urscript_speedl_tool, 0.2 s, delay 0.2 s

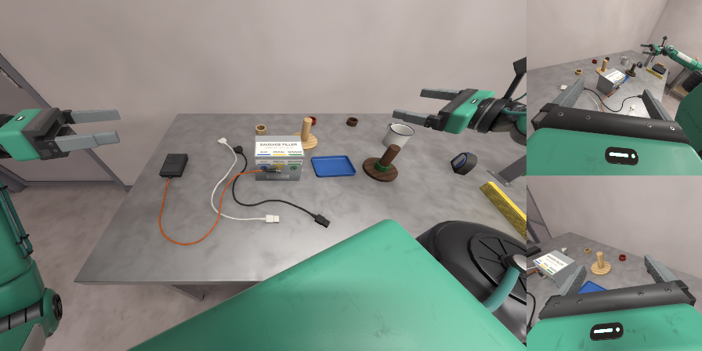R 391 218 444, -53 22 82, 80 -20 56, 110. L -296 191 300, 85 18 50, 52 -13 -84, 110. Camera 494, 0 75 66, 100 0 0

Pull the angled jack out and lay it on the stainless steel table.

speedl(in_tool([0.039, 0.003, -0.009, 0.00, 0.00, 0.00]), a=5) # right
rq_move(0) # right
speedl(in_tool([0.039, 0.003, -0.002, 0.00, 0.00, 0.00]), a=5) # left
rq_move(0) # left
